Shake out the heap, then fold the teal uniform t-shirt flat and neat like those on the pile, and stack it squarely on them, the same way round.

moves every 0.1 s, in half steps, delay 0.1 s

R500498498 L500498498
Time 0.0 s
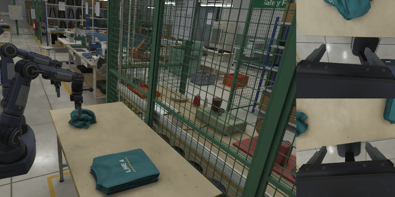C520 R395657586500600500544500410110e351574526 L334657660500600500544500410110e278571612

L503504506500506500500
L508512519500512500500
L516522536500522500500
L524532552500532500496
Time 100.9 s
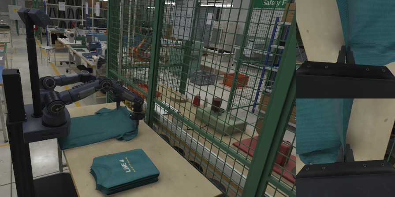C520 R493713651500600500587500549003e432617617 L444713738500600500413499451002e368637728

R517522510 L517522510
R513520507 L515520508
R511516505 L511516505
R506512503 L504512504
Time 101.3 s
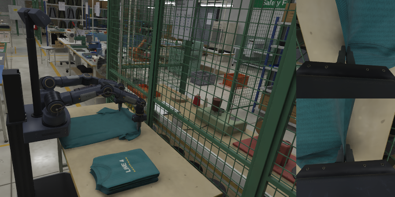C520 R496718653500600500587500549003e434626618 L448718740500600500413500451002e373642723

R500506500 L500506500
hold
hold
R498498498
hold
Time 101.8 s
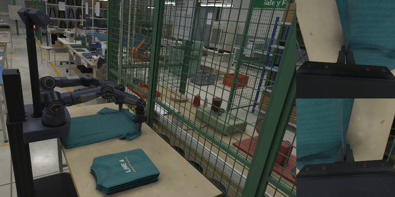C520 R497719653500600500587500549003e434628618 L448719740500600500413500451002e373643722

hold
L498496498
L498496496
hold
hold
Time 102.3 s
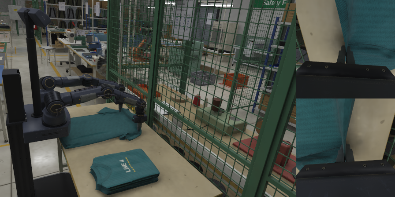C520 R497719653500600500587500549003e434628618 L448719740500600500413500451002e373643723

hold
R498500498500500500540 L498498498500500500540
R498500498500500500540 L498498498500500500540
R498498498500500500540 L498498498500500500540
R498498498500500500540 L498498498500500500540
R498498498500500500528 L498498498500500500534
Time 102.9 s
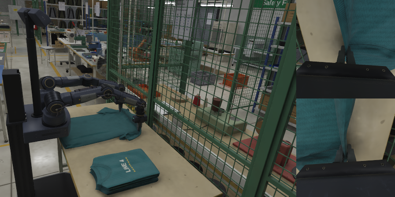C520 R497719653500600500587500549023e434628618 L448719740500600500413500451017e373643722

hold
hold
hold
hold
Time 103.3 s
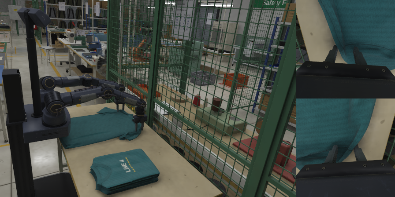C520 R497719653500600500587500549044e434628618 L448719740500600500413500451044e373643722

hold
hold
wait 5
R498498496
hold
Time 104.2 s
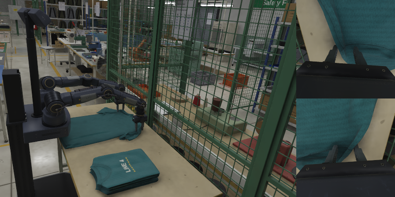C520 R497719653500600500587500549044e434628618 L448719740500600500413500451044e373643722

hold
hold
R495472494500504500504 L494474499500498500504
R493446491502506500512 L490446499500494500512
R491424487502512500500 L482426500500488500500
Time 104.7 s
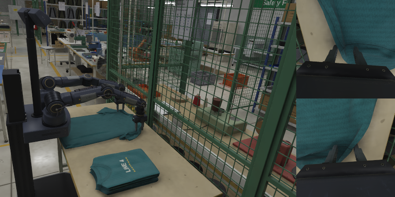C520 R497715652500600500588500547044e433622617 L448715740500600500413500450044e372639724

R488416483500518500515 L478418500500482500515e476454521
R487424477498524502500 L472424501500474502500e476460519
R485436473496530502504 L468436502498468504504e477464515
R482444468494534503500 L466442500498466504500e477466515
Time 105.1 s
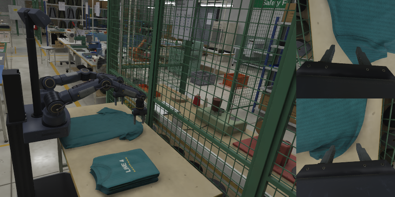C520 R494699648499600500594501533063e430607614 L443699740499600500423499436063e365628729

R480448466496534504504 L462448500498466504504e475468515
R480450462496536504500 L458450501499466506500e473468513
R480454462496534502503 L458454501499466506503e473470511
R480458462496534502500 L458456501500466504500e469472513
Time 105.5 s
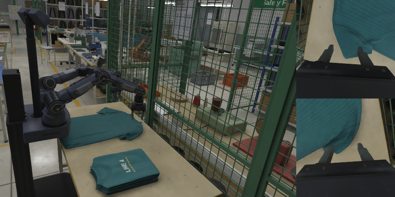C520 R490687641497600497600504506070e426597611 L435687741495600499442496419070e358620733

R477460460496534504504 L456460499500466504504
R477462460496534504500 L456462499498466504500
R477462460496534502504 L456464499498466504503
R478464462496534502500 L458464499499466506500
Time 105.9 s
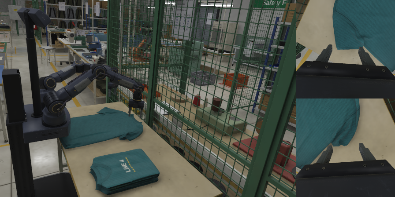C520 R486679633493600496598506480078e422588607 L425679741493600497466495406077e350613736

R478464462494534503504 L458464499499466506505
R478464464492532503500 L459464496501468506500
R478464466492532505504 L457464497501468508504
R478466464492532505500e484484500 L459466496501468510500
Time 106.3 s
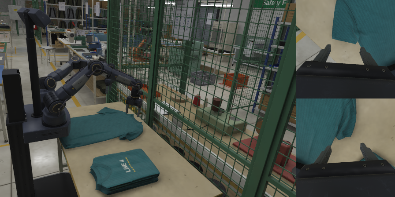C520 R481671625490599494589506455086e418582605 L416671741490599495491494401086e343606737

R478468466492532503504 L459466496501466510504
R476468466490534503500 L459466496501466510500e480482500
R476470466490534503504 L461468494501468510504e480486500
R476470466490532503500 L459470494501468510500
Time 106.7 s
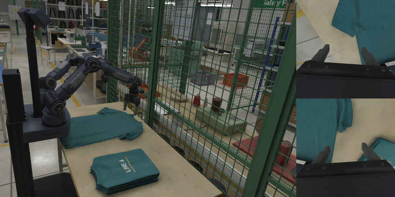C520 R476664618485598491575505434094e413577604 L407664741484598493517495402094e338601736

R476472466492532505503 L459472494501468508503
R478474468492530503500 L463474494501470508500
R479478472492526503500 L467478494501472508500
R484484480494520503500 L475484495501478506500
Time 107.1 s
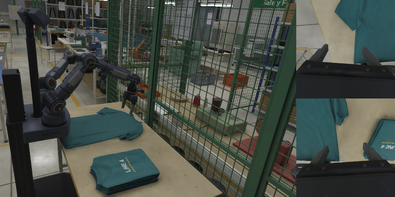C520 R471658611481597489557502418097e410574602 L399658740480597489540498409097e333596735

R488488485496514502500 L481488496500486504500
R493494491498508500500 L490492497
R496498496500502500503 L496496498500498502500
hold
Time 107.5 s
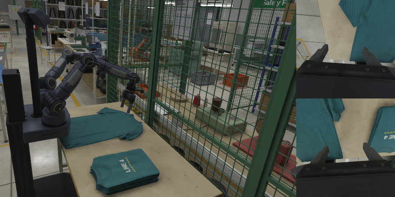C520 R469656609479597488549500413097e409573601 L396656740479597488549500413097e331595735

hold
hold
hold
hold
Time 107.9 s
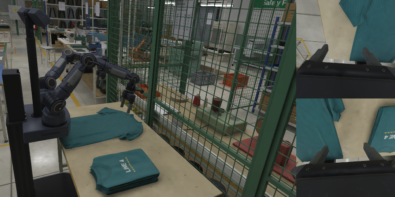C520 R469656609478597488549500413100e409573601 L396656740478597488549500413097e331595735

R506520503502500498493 L507520505502500496496
R513546509503500494481 L516546514505500491484
R522574518507500489500 L523572524507500489500e506538519
R527590523508500485473 L529590529508500485472e509550523
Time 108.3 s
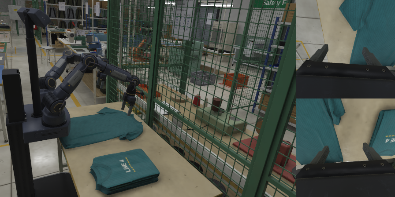C520 R473666611483598491549501413081e412576603 L400666743483598491549500413086e332599737

R529598523508500485500 L534598530508500483500e512550521
R529600523508500483491 L534600530510500485488e514552519
R528594521508500485500 L531592529510500485500
R524580519509500487495 L527578525508500485496
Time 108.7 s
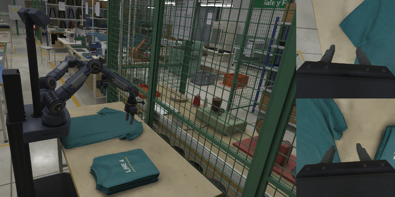C520 R479688616493600496549500413060e419585607 L407688750494600497549500413059e335610741

R520562514507500487500 L522562520507500489500
R513542511505500491500 L515544512505500491500
R505520506504500496500 L509520505
R500506500
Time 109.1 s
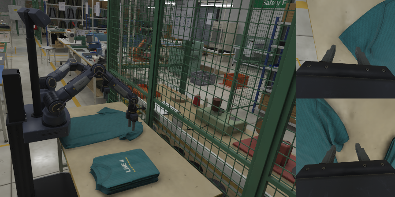C520 R482698619499600500549500413055e422590609 L411698753500600500549500413055e336615742

hold
L498498498
R500500498 L498500498
R500514500500496500500 L498514500
R500530500500490500495 L500530500500500500496
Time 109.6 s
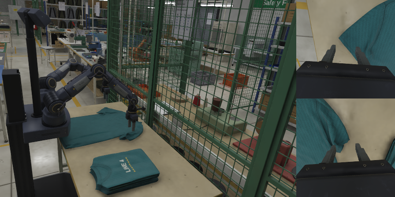C520 R483699619500600500549500413055e423590609 L411698753501600500549500413055e337616743

R502550502500486500500 L500550500e513538507
R502562504500482500493 L500562500500500500495e513546507
R502564504500482500500 L498564502e513544505
R502554504502484498500 L498554502e514536502
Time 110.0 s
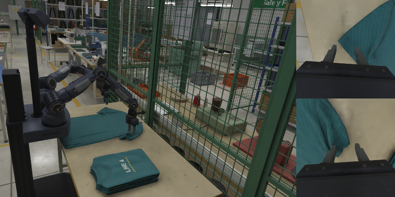C520 R483710620499600499559500419048e428599610 L411710754500600500549500413050e339624744

R502542502502486498500 L498542500e514526500
R500530502500490500500 L500528500e510524501
R500514500500496500500 L500514500
L498504500500498500500
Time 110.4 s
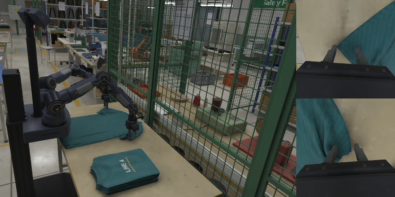C520 R484719621500600500566500425048e430604610 L411719754500600500549500413050e340628744

hold
hold
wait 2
R498500498
R498502498 L500500498
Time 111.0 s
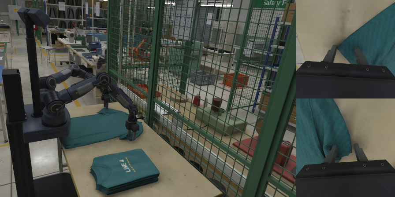C520 R484719621500600500566500425048e430603610 L411719754500600500550500413050e340629744

R498504498 L500504498
R500504498 L498504498
R500504498 L498504498
R498504498 L498504498
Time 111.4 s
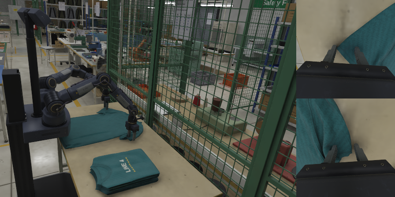C520 R484720621500600500566500425048e431604610 L411720754500600500550500413050e340629744

R498504500 L500504498
R498504498 L498504498500500500497
R498504498500500500491 L498504498500500500490
hold
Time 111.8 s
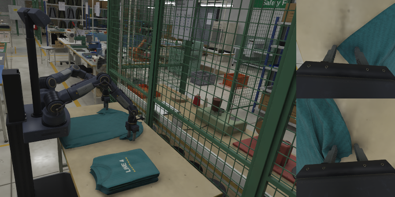C520 R484721621500600500566500425048e431605610 L411721754500600500550499413050e340630744

hold
L498504498
hold
hold
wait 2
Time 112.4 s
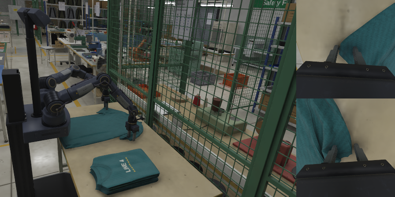C520 R484721621500600500566500425047e431605610 L411721754501600499550499413041e340630744

hold
L498502498
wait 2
R500504496
L498504498
R500504496500500500497
R500504498500500500490
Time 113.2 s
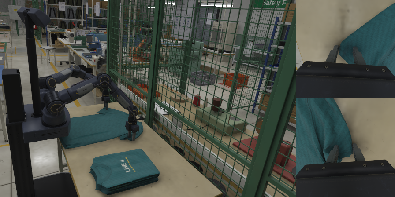C520 R484721621500600501566501425039e431605610 L411721754500600499550499413040e340630744

R498504498498500498497
hold
R500504496498500500509 L498502500
R500504496500500500500
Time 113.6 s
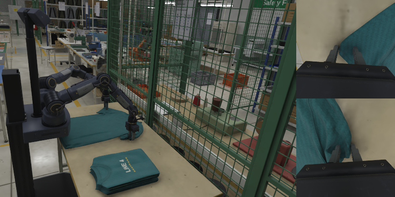C520 R484721621500600500566500425038e431605610 L411721754500600499550499413040e341630744

L498504498
hold
R498504496498500500490 L498502498502500502490
R498504496498500500490 L498502498502500502490
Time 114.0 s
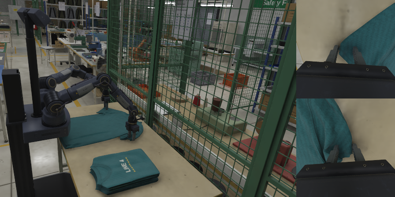C520 R484721621500600501566500425038e431605610 L411721754500600500550499413040e341630744

R498504498500500500490 L498504498500500500490
hold
R498504496
L496502500
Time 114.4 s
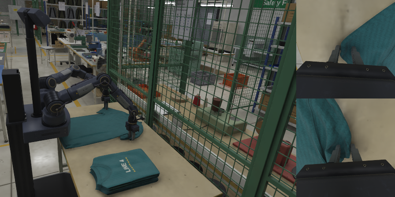C520 R484721621500600501567501425028e431605610 L411721754501600499549499413031e341630744

R498504496498500498493 L496502500502500502492
L496504500
hold
R498504496500500500504
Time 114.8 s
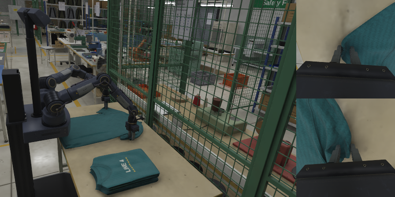C520 R484721621500600500567500425028e431605610 L411721754500600500549500413023e341629744

hold
hold
R500504496498500500492 L496504498500500500492
R500504496498500500490
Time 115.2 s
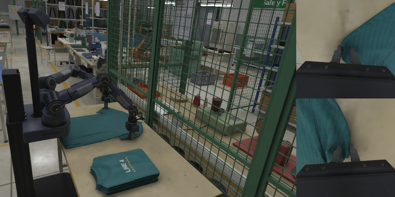C520 R484721621500600501567501425022e431605610 L411721754500600500549500413023e341629744

R498504496500500500490
L498502500
hold
R500504496498502498503 L496504498
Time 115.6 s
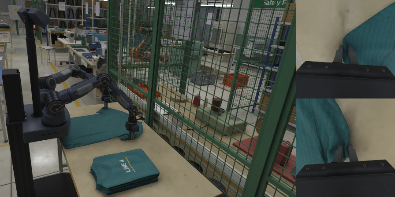C520 R484721621500600501567501426013e431605610 L411721754500600500549500413015e341630744

R500504496498502498496 L496504498502500502492
L496504500500500502492
L498504500500500500504
hold
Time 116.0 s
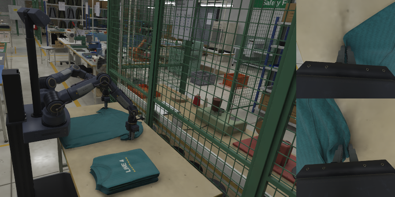C520 R484721621500600500566500425010e431605610 L411721754500600500549500413005e341629744

R498506496
hold
R498504496500500500495 L498502498500500502495
hold
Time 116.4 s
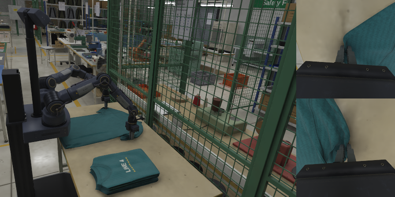C520 R484721621500600500566500425004e431605610 L411721754500600500549500413008e341629744

L498504498
hold
hold
hold
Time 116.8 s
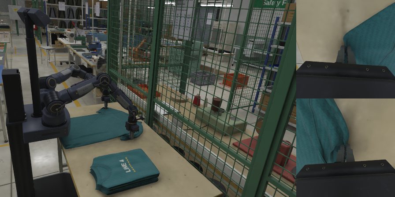C520 R484721621500600501566500425003e431605610 L411721754500600500549500413003e341629744

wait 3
L496502500
hold
hold
L498502498
hold
hold
R502490496500504500500
R507482491498510500500
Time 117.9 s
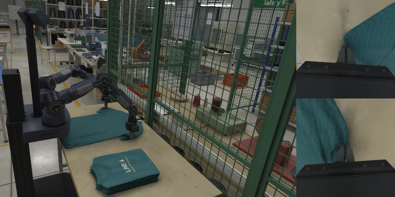C520 R484720621500600501565500424003e431604610 L411721754500600500549500413003e341629744

R513478487498518500500
R517478486498524500500
R519482486500526500500
R521488486500526500500
